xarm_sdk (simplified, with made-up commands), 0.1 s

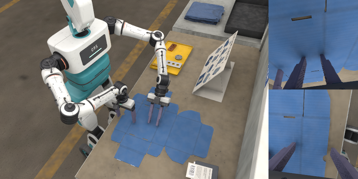R 392 -79 27, 4 1 -100, -99 -13 -4, 100. L 544 -12 19, 14 -62 -78, 98 22 0, 40. Base. Camera 1008 -686 1187, -45 52 -73, 80 60 -7
right.set_servo_cartesian([391.7, -78.8, 26.8, -177.6, 0.2, -82.2])
right.set_gripper_position(664)
left.set_servo_cartesian([543.9, -11.8, 19.5, 179.8, 39.1, 102.5])
left.set_gripper_position(266)
base.move(0.0, 0.0, 0.0)

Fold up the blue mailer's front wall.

right.set_servo_cartesian([394.0, -78.9, 17.1, -177.8, -0.1, -82.6])
left.set_servo_cartesian([540.6, -11.5, 2.6, 180.4, 37.9, 102.7])
left.set_gripper_position(267)
base.move(0.1, 0.1, 0.0)
